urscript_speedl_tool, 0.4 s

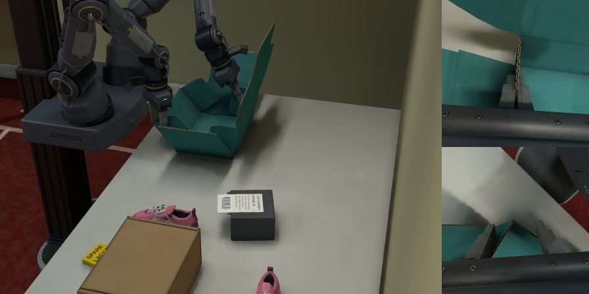R -206 960 1695, 0 100 0, -49 -1 87, 60. L 49 965 1867, 46 88 -10, -23 1 -97, 2. Base. Camera 1046, -1 53 85, 100 2 0

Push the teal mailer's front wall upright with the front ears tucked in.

speedl(in_tool([-0.061, -0.064, -0.044, 0.00, 0.00, 0.00]), a=5) # right
rq_move(116) # right
speedl(in_tool([-0.001, 0.002, 0.000, 0.03, 0.02, -0.03]), a=5) # left
rq_move(255) # left
set_base([0.000, 0.000, 0.000])
